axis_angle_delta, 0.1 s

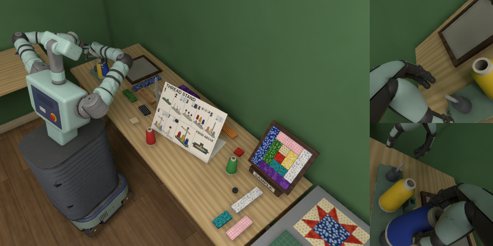R 491 195 168, 0 0 -100, 82 58 0, 39, tips 13 13 105, 21 64 105, 5 64 105. L 512 359 153, 0 0 -100, -100 0 0, 58, tips 12 -4 105, 20 -74 105, 6 -75 105. Base. Camera -459 -1197 1287, 55 42 -72, 61 -80 1

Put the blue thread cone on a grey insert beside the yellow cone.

right position: 0.0 0.0 -2.8; rotation: -0.84 -0.22 -0.50 0.2; gripper: 2.4; thumb: 0.0 1.7 -0.3; index: -0.1 -0.9 -0.2; middle: 0.0 -0.7 -0.1
left position: 0.0 0.0 0.0; gripper: 5.8; thumb: 0.0 -0.1 0.0; index: 0.0 0.1 0.0; middle: 0.0 0.0 0.0
base: 0.0 0.0 0.0
